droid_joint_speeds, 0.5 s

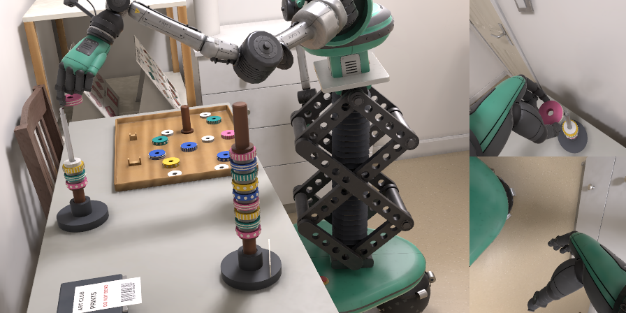R joints 37 68 -121 99 -158 35 -73, 7 -357 518, -69 16 -70, 60 -42 -68, 96, tips 15 -12 123, 21 106 124, 4 106 125, -13 107 122, -28 104 102. L joints 74 47 -26 63 24 -86 67, 654 544 1072, 35 -12 -93, -33 -94 0, 26, tips 15 -18 124, 15 -73 125, 6 -45 64, -10 -41 58, -21 -41 52. Torso joints 240. Base. Camera 243 1763 1460, 5 -91 -41, -100 -2 -7

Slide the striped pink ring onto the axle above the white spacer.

[0.00, 0.00, 0.00, 0.00, 0.00, 0.00, 0.00, 0.00, 0.000, 0.000, 0.000, 0.000, 0.000, 0.000, 0.000, 0.000, 0.000, 0.000, 0.000, 0.000, 0.000, 0.000, 0.000, 0.08, -0.14, -0.05, -0.23, -0.08, 0.13, 0.00, 0.89, 0.000, 0.000, 0.000, 0.000, 0.000, 0.000, 0.000, 0.000, 0.000, 0.000, 0.000, 0.000, 0.000, 0.000, 0.000, 0.000, 0.000, 0.000, 0.000]
